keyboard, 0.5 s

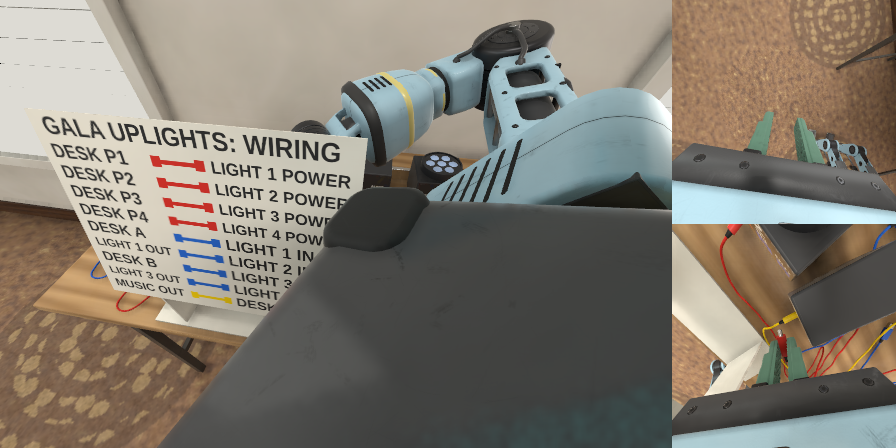R -38 435 361, -2 100 3, 52 -1 85, 10. L -464 233 -461, -29 94 18, 54 1 84, 30. Base. Head -58 48. Camera 564, 0 74 67, 100 0 0

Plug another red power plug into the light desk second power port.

R> a69 r9 w27 e16 x10
